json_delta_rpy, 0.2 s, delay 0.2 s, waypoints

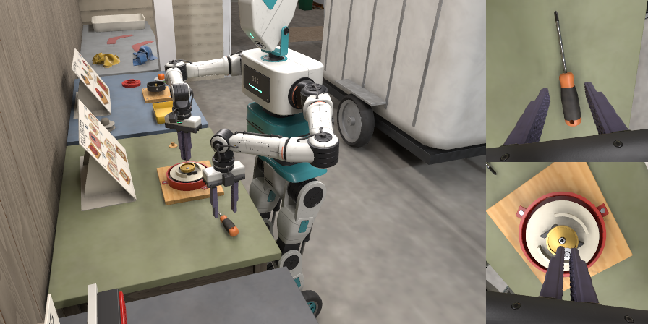R 434 -26 973, -1 -1 -100, 64 -77 0, 9. L 421 290 918, 0 0 -100, -100 4 0, 56. Base. Camera 886 1314 1745, -40 -77 -50, -89 46 0

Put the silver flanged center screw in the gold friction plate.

{"right": {"position": {"x": 2.5, "y": 14.1, "z": -12.7}, "rotation": {"roll": 0.3, "pitch": -0.4, "yaw": 3.6}, "grip": 0.00}, "left": {"position": {"x": -0.5, "y": -0.5, "z": 0.3}, "rotation": {"roll": 0.1, "pitch": -0.2, "yaw": -0.1}}, "base": {"forward": 0.4, "left": 0.0, "turn_left": 0.0}}
